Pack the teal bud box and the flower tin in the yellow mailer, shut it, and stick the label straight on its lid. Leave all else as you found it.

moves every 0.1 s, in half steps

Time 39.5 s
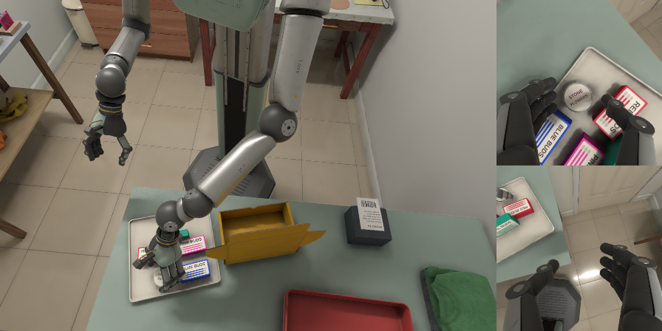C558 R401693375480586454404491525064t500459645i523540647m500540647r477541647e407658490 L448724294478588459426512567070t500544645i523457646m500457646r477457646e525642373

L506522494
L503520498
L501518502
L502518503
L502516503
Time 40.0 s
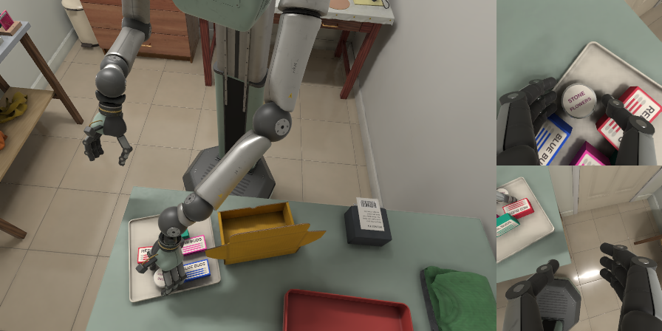C558 R401693375480586454404491525064t500459645i523540647m500540647r477541647e407658490 L449730293477588459427512567070t500544645i523457646m500457646r477457646e522641373

L501510502
hold
hold
L502500503
L502498503
L502496503
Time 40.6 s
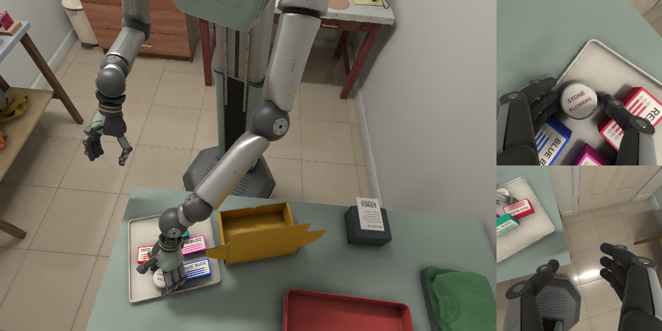C558 R401694375480586454404491525064t500459645i523540647m500540647r477541647e408658490 L449731293477588459426512567070t500545645i523457646m500457646r477457646e521641373

hold
hold
L503498501
hold
Lt500498500i500502500m500502500r500502500
Lt500495500i500505500m500505500r500505500
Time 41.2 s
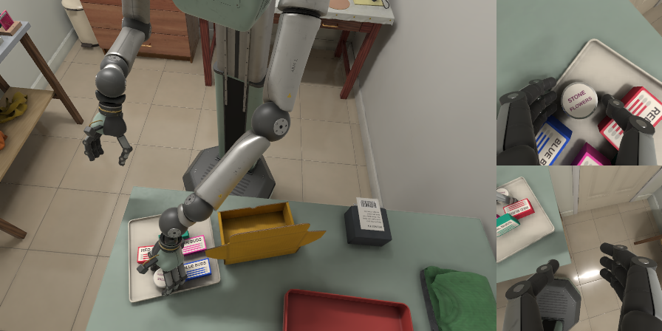C558 R401693375480586454404491525064t500459645i523540647m500540647r477541647e408658490 L449731293478588459427512567070t500545645i523457646m500457646r477457646e521641373

Lt500491500i500509500m500509500r500509500
Lt500489500i500511500m500511500r500511500
Lt500488500i500512500m500512500r500512500
Lt500488500i500512500m500512500r500512500
Lt500498500i500499500m500501500r500499500
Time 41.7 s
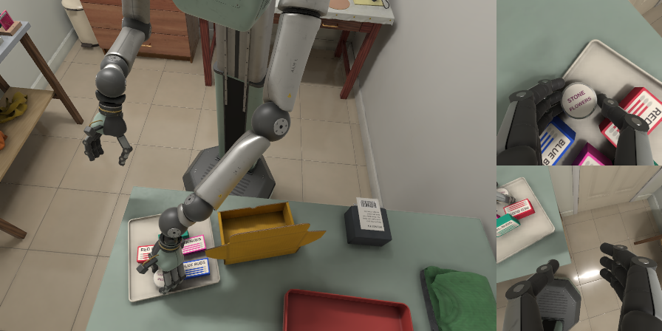C558 R401693375480586454404491525064t500459645i523540647m500540647r477541647e408658490 L449731293478588459427513567051t500535646i523471647m500466647r477469647e521641373

Lt500495499i500498500m500505499r500498500
Lt500490497i500499499m500507498r500499499
Lt500489497i500502499m500509498r500502499
L501496502t500488497i500505499m500511498r500505500
L501482502m500513498r500505500
